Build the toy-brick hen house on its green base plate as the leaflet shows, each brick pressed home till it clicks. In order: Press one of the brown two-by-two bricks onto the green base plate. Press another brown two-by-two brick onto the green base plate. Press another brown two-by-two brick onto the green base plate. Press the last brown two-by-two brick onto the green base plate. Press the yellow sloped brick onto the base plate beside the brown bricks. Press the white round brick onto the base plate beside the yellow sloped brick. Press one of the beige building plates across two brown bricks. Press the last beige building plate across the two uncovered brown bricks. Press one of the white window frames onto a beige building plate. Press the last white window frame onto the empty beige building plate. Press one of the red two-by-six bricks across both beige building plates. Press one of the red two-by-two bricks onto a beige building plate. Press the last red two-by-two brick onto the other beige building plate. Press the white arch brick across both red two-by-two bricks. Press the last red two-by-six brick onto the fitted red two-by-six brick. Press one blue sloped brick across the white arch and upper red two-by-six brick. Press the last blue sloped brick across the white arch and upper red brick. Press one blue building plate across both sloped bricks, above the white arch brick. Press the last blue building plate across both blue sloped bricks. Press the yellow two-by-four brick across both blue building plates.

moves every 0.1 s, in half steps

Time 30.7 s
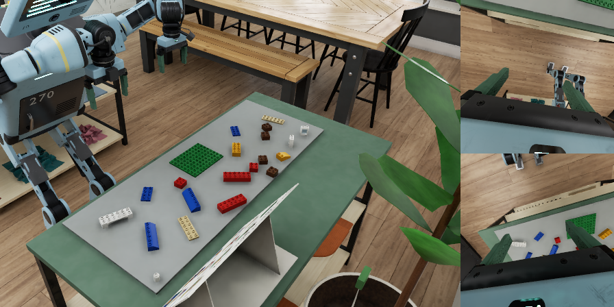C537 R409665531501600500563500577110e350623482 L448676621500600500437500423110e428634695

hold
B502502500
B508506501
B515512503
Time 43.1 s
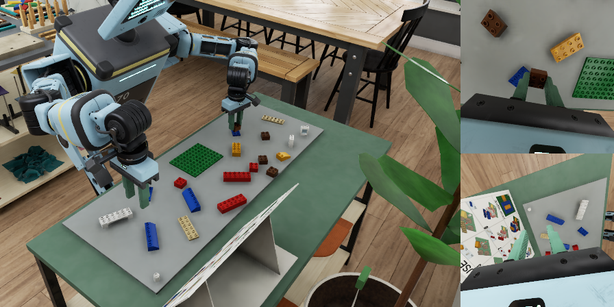C537 R451665419500600500423500564039e390633460 L510718579500600500429500430031e520671657

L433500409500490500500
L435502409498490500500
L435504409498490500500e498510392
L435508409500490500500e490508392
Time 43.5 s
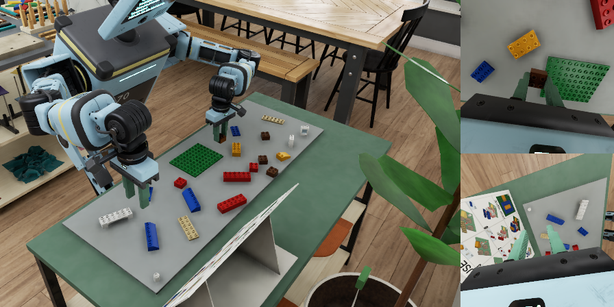C537 R451665419500600500423500564039e390633460 L496719559500600500434500425031e522674634

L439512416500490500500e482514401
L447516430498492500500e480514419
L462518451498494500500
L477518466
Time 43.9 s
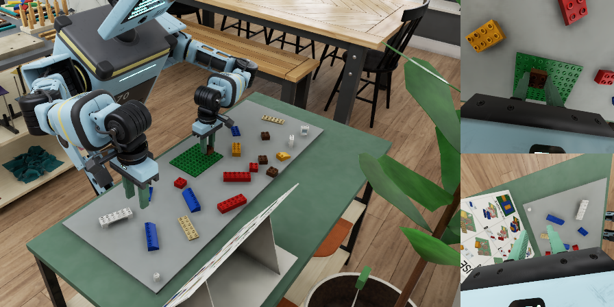C537 R451665419500600500423500564039e390633460 L486722545500600500439500421031e518677616

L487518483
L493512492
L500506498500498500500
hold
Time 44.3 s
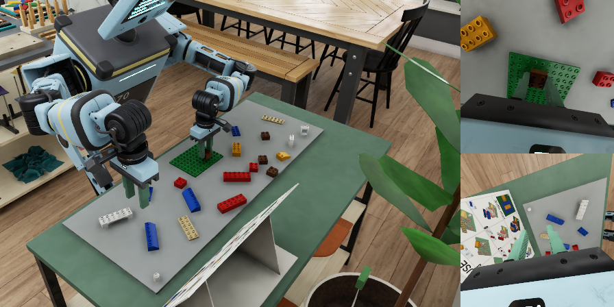C537 R451665419500600500423500564039e390633460 L485724544500600500439500421031e517679613

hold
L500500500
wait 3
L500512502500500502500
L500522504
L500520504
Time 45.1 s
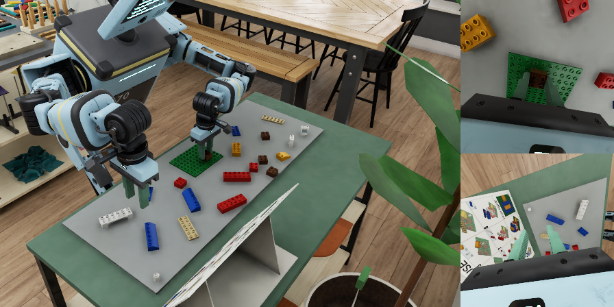C537 R451665419500600500423500564039e390633460 L485727544499600500439500421031e516680614

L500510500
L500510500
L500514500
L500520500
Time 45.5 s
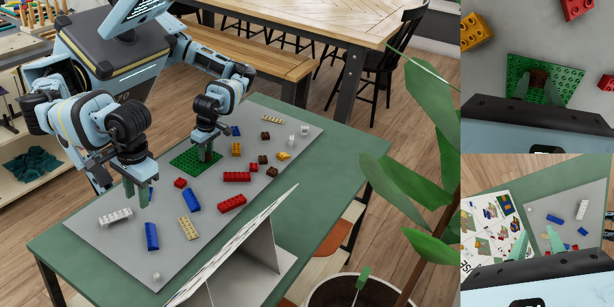C537 R451665419500600500423500564039e390633460 L485729544499600500439500421031e516681614

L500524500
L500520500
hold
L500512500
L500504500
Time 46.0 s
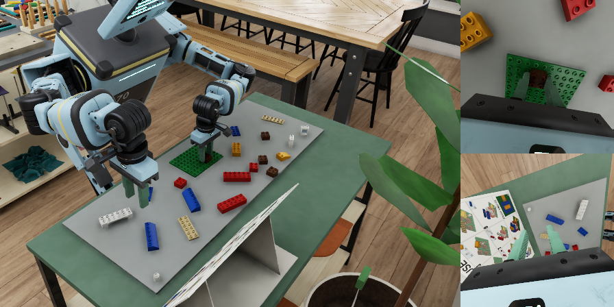C537 R451665419500600500423500564039e390633460 L485729544500600500439500421031e516681614

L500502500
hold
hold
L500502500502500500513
